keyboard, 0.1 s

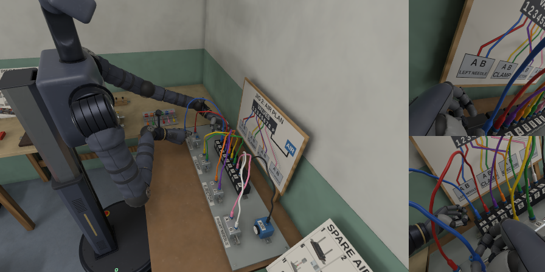R -70 713 913, 35 47 81, 92 0 -39, 1, tips 17 35 107, 19 56 108, 6 45 62, -10 43 55, -22 42 51. L 121 737 937, 12 48 -87, -99 8 -9, 10, tips 18 -29 106, 17 -65 108, 6 -44 71, -10 -40 61, -22 -40 55. Base. Camera 843, 3 63 78, 100 -4 0

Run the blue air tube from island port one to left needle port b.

R> d2 r1 w6 x1 L> a10 r4 w19 little 1 1 2
